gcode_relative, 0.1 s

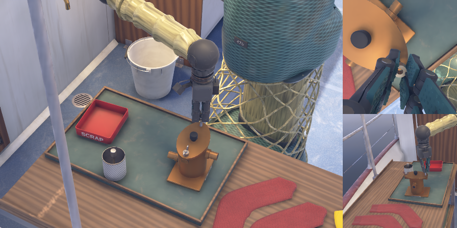R 660 179 1035, 0 1 -100, -74 -67 0, 13. Camera 1634 905 2259, -53 -46 -71, -66 75 1

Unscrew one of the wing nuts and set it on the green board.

G91 G1 X-2.2 Y-15.9 Z-0.1 A0.0 B0.0 C-8.8 S0.0
